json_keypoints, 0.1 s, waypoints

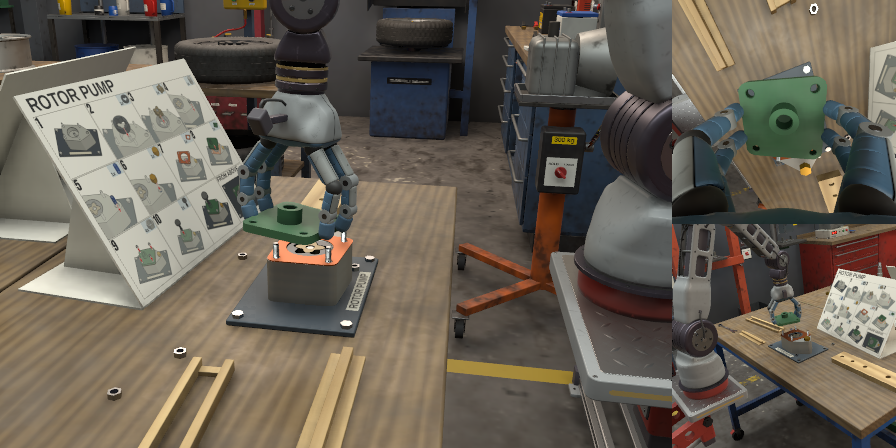R 738 94 132, 5 5 -100, 95 -32 3, 88, tips 18 -53 147, 18 51 147, -18 53 147, -18 -54 146. Base. Camera 554 849 405, 16 -92 -34, -98 -18 1
{"arm": {"points": [732.5, 88.5, 251.4, 687.4, 111.6, 130.1, 789.1, 77.0, 133.3], "thumb": [17.9, -52.5, 147.1], "index": [18.4, 51.0, 146.7], "middle": [-18.4, 53.0, 146.7], "ring": [-18.4, -53.9, 146.5]}, "base": [0.0, 0.0, 0.000]}

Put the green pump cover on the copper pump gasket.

{"arm": {"points": [731.6, 58.0, 263.1, 691.1, 71.8, 141.9, 780.7, 51.0, 144.5], "thumb": [18.0, -30.5, 146.1], "index": [18.4, 14.0, 141.7], "middle": [-18.4, 15.0, 142.7], "ring": [-18.4, -12.7, 141.5]}}
